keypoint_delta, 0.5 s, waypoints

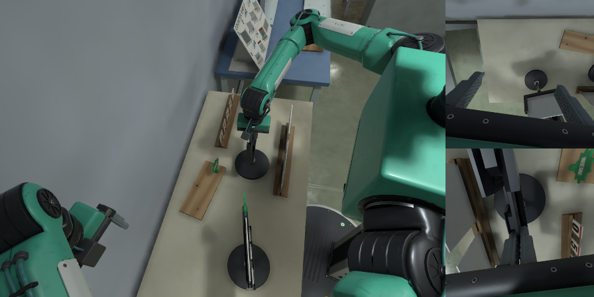R 51 801 545, 0 100 0, -98 0 18, 4. L -259 480 84, 0 100 0, 40 0 92, 110. Base. Camera 996, -7 84 53, 100 8 0

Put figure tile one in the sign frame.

R501496500515501497481500503 L501500500 B500500500
